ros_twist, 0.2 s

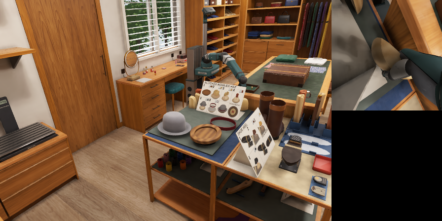R 603 -395 838, 21 -57 -80, -27 75 -60, 57, tips 15 47 122, 22 117 119, 4 123 122. Base. Camera 1218 -2301 1698, -56 71 -42, 80 60 -6

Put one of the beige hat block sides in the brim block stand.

twist: {linear: {x: 0.000, y: -0.002, z: -0.001}, angular: {x: -0.01, y: -0.02, z: 0.00}}
gripper: {position: 0.042}
thumb: {thumb_x: -0.004, thumb_y: -0.007, thumb_z: 0.007}
index: {index_x: 0.000, index_y: 0.000, index_z: 0.000}
middle: {middle_x: 0.000, middle_y: 0.000, middle_z: 0.000}
cmd_vel: {linear: {x: 0.000, y: 0.000}, angular: {z: 0.00}}
